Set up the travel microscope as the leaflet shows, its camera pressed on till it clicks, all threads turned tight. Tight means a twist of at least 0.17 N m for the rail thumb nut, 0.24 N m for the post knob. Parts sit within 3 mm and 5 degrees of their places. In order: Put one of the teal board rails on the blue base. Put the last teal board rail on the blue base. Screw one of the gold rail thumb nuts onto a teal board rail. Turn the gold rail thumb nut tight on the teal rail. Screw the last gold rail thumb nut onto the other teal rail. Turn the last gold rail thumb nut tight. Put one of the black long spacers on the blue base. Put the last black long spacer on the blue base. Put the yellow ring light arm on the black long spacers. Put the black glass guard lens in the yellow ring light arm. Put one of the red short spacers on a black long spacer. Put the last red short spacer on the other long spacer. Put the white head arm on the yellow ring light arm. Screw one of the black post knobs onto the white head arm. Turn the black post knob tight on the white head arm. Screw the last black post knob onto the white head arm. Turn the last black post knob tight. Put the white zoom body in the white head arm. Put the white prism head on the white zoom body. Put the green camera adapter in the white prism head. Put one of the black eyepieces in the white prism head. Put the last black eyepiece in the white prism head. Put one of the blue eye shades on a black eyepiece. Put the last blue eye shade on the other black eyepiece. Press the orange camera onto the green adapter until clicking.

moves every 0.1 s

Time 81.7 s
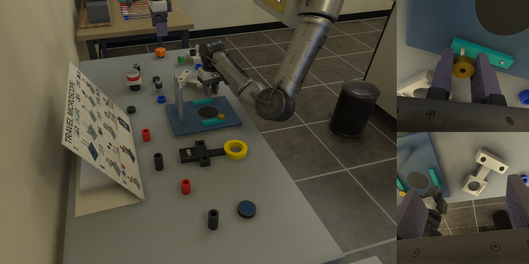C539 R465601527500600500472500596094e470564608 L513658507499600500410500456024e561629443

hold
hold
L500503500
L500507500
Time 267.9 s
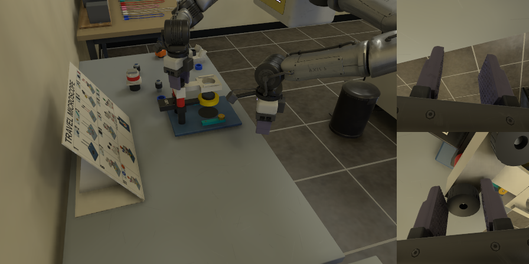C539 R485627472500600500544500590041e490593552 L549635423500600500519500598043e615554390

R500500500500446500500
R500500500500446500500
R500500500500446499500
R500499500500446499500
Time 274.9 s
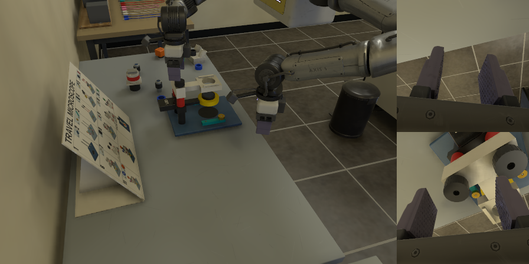C539 R482617477500600500510500600071e483585558 L549635423500600500519500598043e615554390

R469490543500498500500e480488541
R470504543500497499500e486499542
R470512542500497499500e490503542
R470519542500498500500e494507540
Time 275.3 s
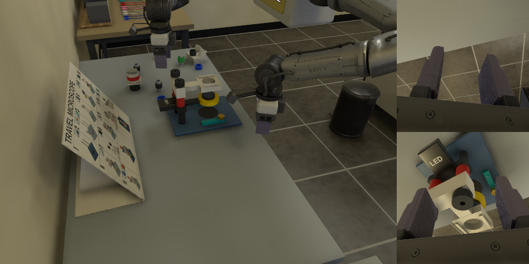C539 R469617494500600500506500600071e476582575 L549635423500600500519500598043e615554390

R471522541500498500500
R471524540501497500500
R471523540
R471523540500498500500
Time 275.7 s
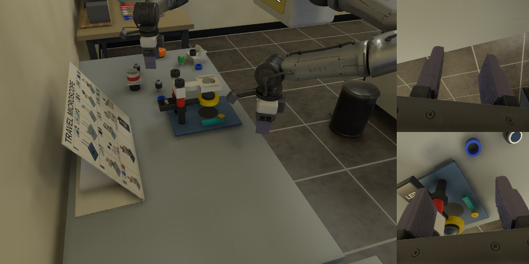C539 R458625509500600500503500600071e475585591 L549635423500600500519500598043e615554390

R471523540500498500500
R471524540500497500500
R471524540
R474521537500498501500
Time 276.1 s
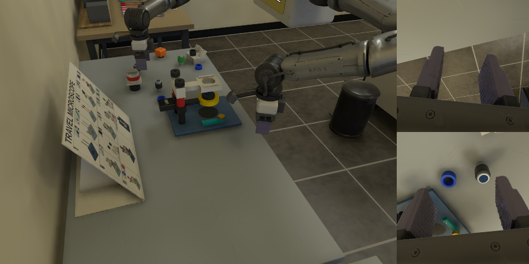C539 R444636528500600500499500600071e476588603 L549635423500600500519500598043e615554390

R477519533500498501500
R482515525500498500500
R487511517
R493505509
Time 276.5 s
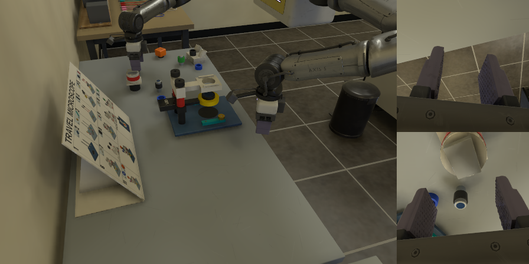C539 R436643539500600500497500600071e478589609 L549635423500600500519500598043e615554390

R497502504
hold
hold
R493505499
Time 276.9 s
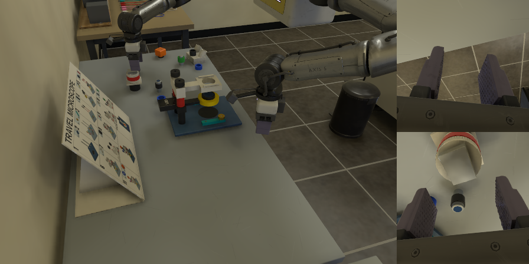C539 R435644540500600500497500600071e478589609 L549635423500600500519500598043e615554390

R487511499
R485516499
R488519499500499500500
R493522500
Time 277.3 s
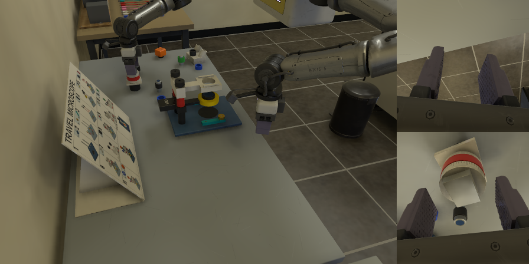C539 R429650540500600500497500600071e478591604 L549635423500600500519500598043e615554390

R498522500
R500520500
R500516500
R500510500
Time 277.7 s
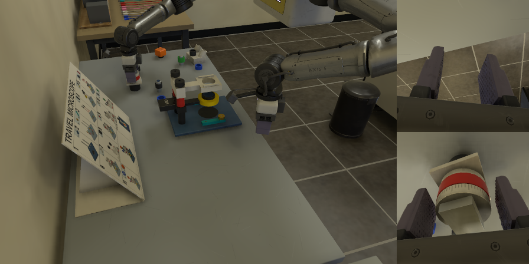C539 R429657540500600500496500600071e479594602 L549635423500600500519500598043e615554390

hold
hold
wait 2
R500499500500500500493
hold
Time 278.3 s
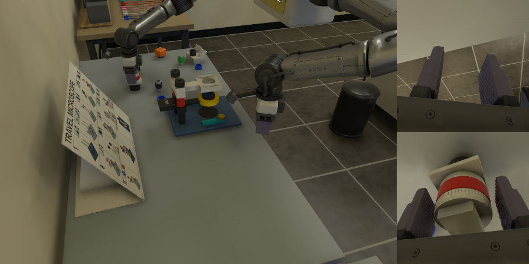C539 R429659540500600500496500600071e479595601 L549635423500600500519500598043e615554390

hold
hold
hold
R500500500500500500493
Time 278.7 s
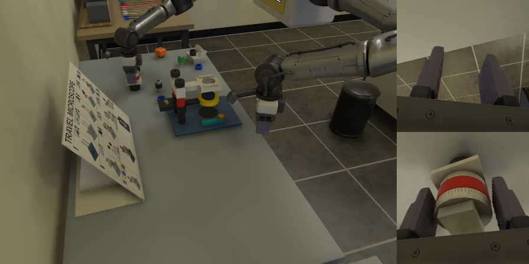C539 R429659540500600500496500600064e479594601 L549635423500600500519500598043e615554390

hold
R500500500500500500493
hold
hold
hold
R500500500500500500493
R500500500500500500504
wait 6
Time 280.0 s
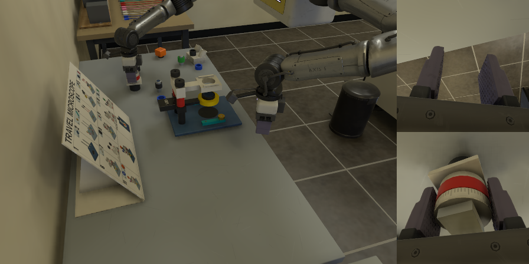C539 R429659540500600500496500600055e479594601 L549635423500600500519500598043e615554390

R500498500 L500498500
R500492500e500491501 L500492500e499492500
R500483500e500482500 L500483500e499483500
R498474499e499475501 L499476500e500477500
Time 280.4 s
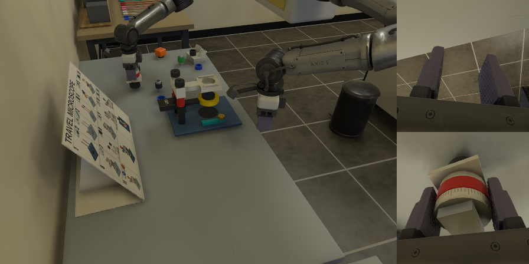C539 R429654540500600500496500600055e479591602 L549630423500600500519500598043e615551390

R498470499e499475502 L499473500e502478500
R500473500e499477502 L501476500e502479500
R500477501e500479501 L500478500e500479500
R500480500e500480500 L500480500e499480500
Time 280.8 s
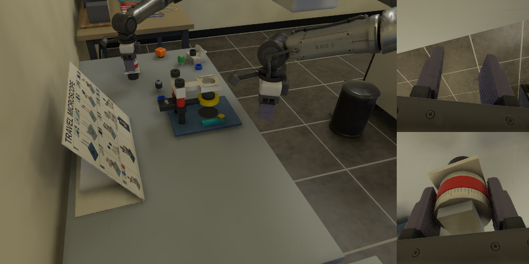C539 R429645540500600500496500600055e479581602 L549621423500600500519500598043e616541391

R500483499e501481499 L499484500e498481499
R500490499e501486498 L499492500e496486499
R500497500
L501500500
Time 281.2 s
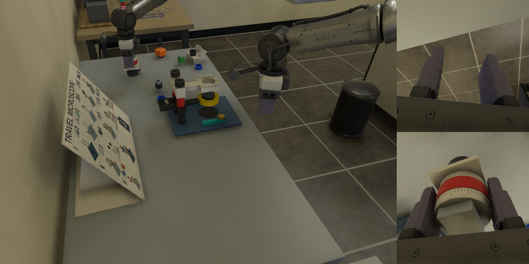C539 R429641540500600500496500600055e479576601 L549617423500600500519500598043e615535390

hold
hold
R508493494
R518487488
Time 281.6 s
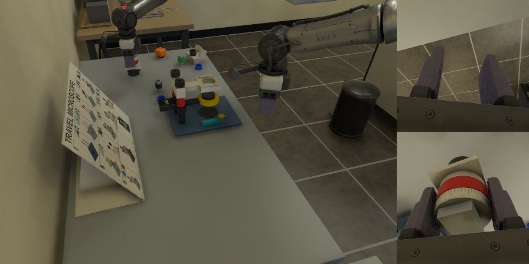C539 R431639538500600500496500600055e479576602 L549617423500600500519500598043e615536390

R529482481500499500500
R536478477
R540476474500499500500
R540475474
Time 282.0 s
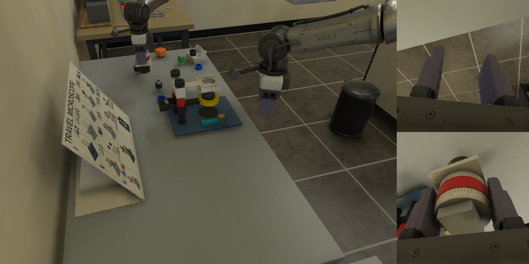C539 R444631530500600500495500600055e480576603 L549617423500600500519500598043e615536390

R540475474500499500500
R540475473e498497489
R541475473500499499500e497497485
R541475473500499499500e498498482
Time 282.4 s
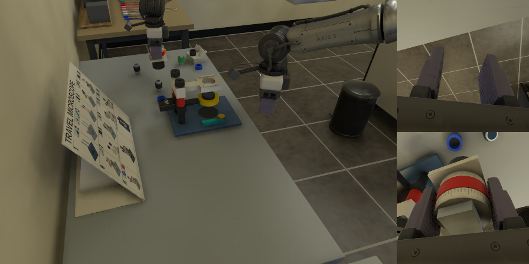C539 R463620518500600500494500600055e479575599 L549617423500600500519500598043e615535390

R542477473e499500479
R542478472500499500500
R543483471
R544487471500499500500
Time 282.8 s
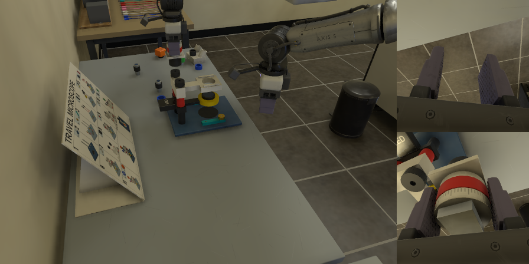C539 R479613508500600500493500600055e479576589 L549617423500600500519500598043e615536390

R545493471e506504468
R545497471500499500500e503496467
R542501472e504496468
R538503475500499500500e507501470
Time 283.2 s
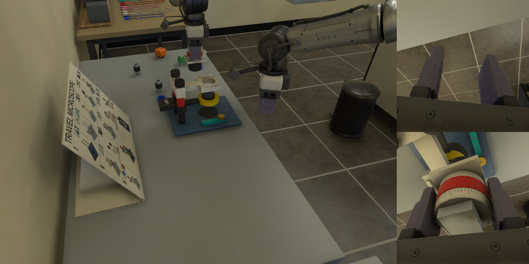C539 R498611496499600500492500600055e481576575 L549617423500600500519500598043e615535390

R533506479e510506474
R527507483
R517508489500499500500
R509508494
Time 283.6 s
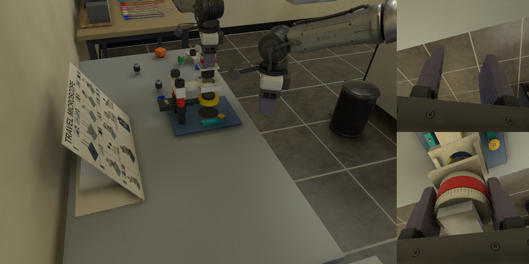C539 R510615489499600501491499600055e486579566 L549617423500600500519500598043e615535390

R503505498
R501501499
hold
hold
R499505500500500499500
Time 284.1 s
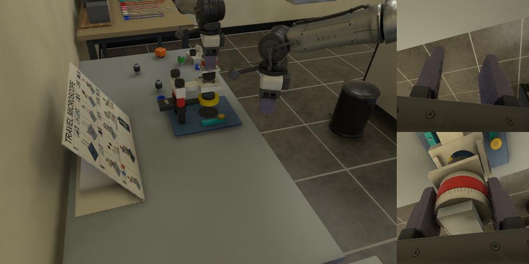C539 R510616488499600500490500600055e486579566 L549617423500600500519500598043e615535390

R499510500500499499500
R499511501
R500508500
R500510500
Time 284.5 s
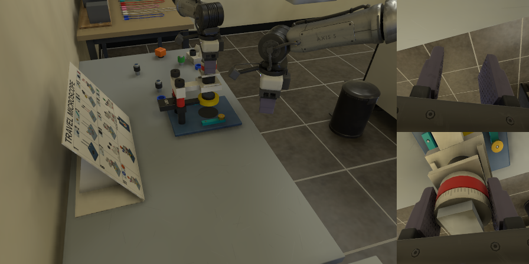C539 R510621489500600500489500599055e487581567 L549617423500600500519500598043e615535390

R500513500
R500514500
R500514500
R499512500
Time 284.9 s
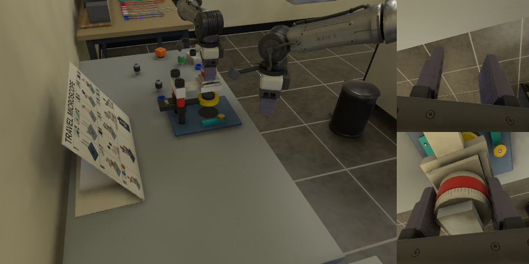C539 R510626489500600501489499599055e489584567 L549617423500600500519500598043e615535390

R500509500
R500504500
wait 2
R500500500500500500511
hold
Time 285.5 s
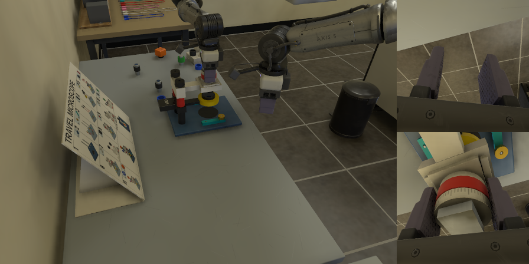C539 R510629489500600500489500599055e489585567 L549617423500600500519500598043e615535390

hold
hold
hold
hold
R500494500
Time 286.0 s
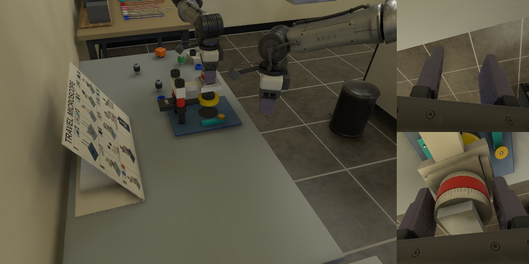C539 R510629489500600500489500599066e489585567 L549617423500600500519500598043e615535390

R499481500
R499468504e490486501
R499459511500499500500e486482506
R497459524500498500500e480475517
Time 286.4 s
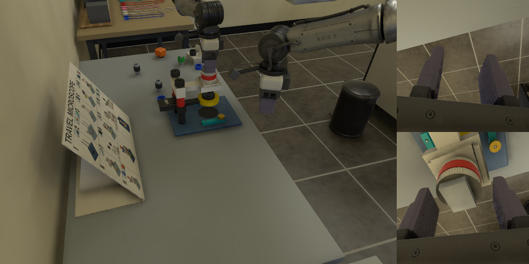C539 R510617491500600500489500599066e486580568 L549616423500600500519500598043e615535390

R496465538500497500500e476472529
R495474548500496500500e476470539
R495482553501495500500e479472547
R495492555501495499500e487481552
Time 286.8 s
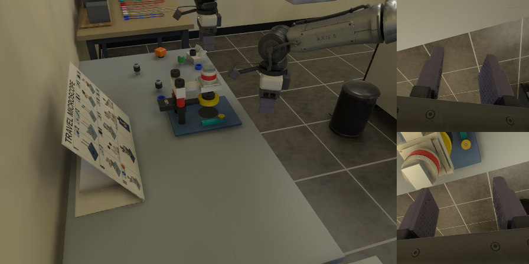C539 R508606506500600500484500599066e476568583 L549617423500600500519500598043e615535390

R495503556501496499500
R496514555500496499500
R496521553500496500500
R495524552501496500500
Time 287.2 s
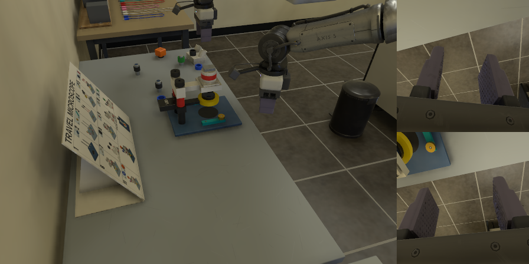C539 R506609531500600500477500597066e476568608 L549617423500600500519500598043e615535390

R495525551501495500500
R496525550500495500500
R496525550500496500500
R495525551500496500500
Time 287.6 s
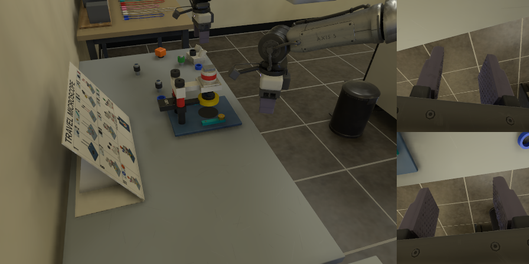C539 R504619550500600500472500596066e484568632 L549617423500600500519500598043e615535390

R495525551500496500500
R495525551500496500500
R495525550500496500500
R495525550501496500500
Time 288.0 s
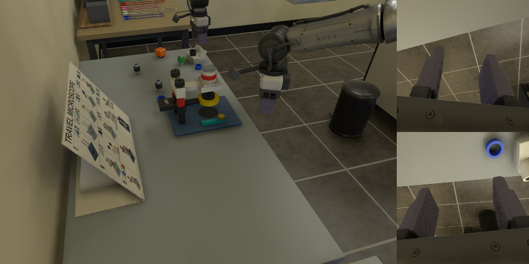C539 R501631574500600500465501594066e496564653 L549617423500600500519500598043e615535390

R495525550500496500500
R496525551500496500500
R496525551500496501500
R495523548500496501500
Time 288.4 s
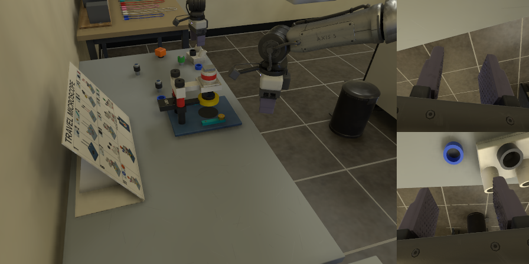C539 R499641595500600500460500591066e509558667 L549617423500600500519500598043e615535390

R496521543500497500500
R496518536500497500500
R497513526
R498508516
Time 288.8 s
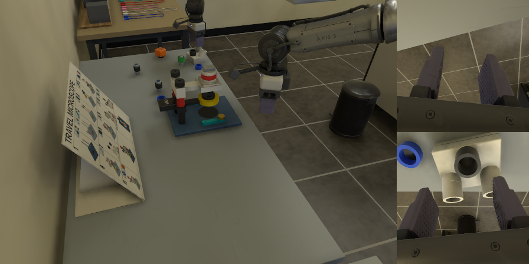C539 R497649611500600499456500590066e516553673 L549617423500600500519500598043e615535390

hold
hold
hold
hold
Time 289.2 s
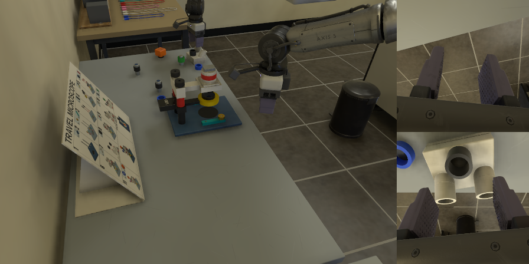C539 R497650612500600499456500590066e517553674 L549617423500600500519500598043e615535390

R493506496500499500493
R486512492e486509489
R485518491
R490522494
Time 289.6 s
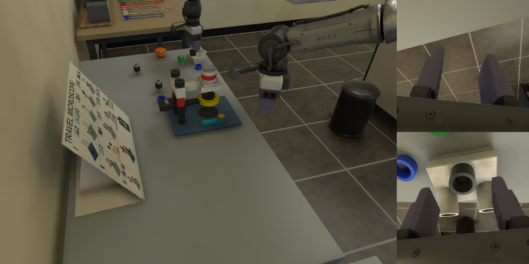C539 R494653610500600500455500589064e512556670 L549617423500600500519500598043e615535390

R497523498500500500493
R499519500
R500511500
R500504501
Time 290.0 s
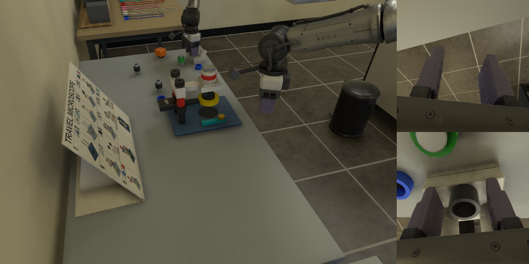C539 R492662609500600499455500589052e510561667 L549617423500600500519500598043e615535390

hold
hold
R500500499500500500460
R500500499500500500460
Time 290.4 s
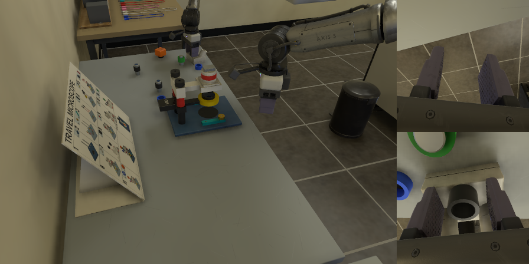C539 R492662609500600500455500589052e510561667 L549617423500600500519500598043e615535390

R500500500500500500460
hold
R500500500500500500460
R500500500500500500466
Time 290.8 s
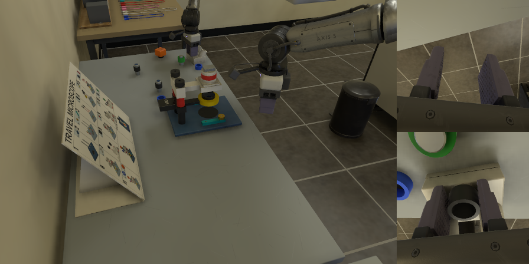C539 R492662609500600500455500589034e510561667 L549617423500600500519500598043e615535390

hold
hold
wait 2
R500488498
R500476493
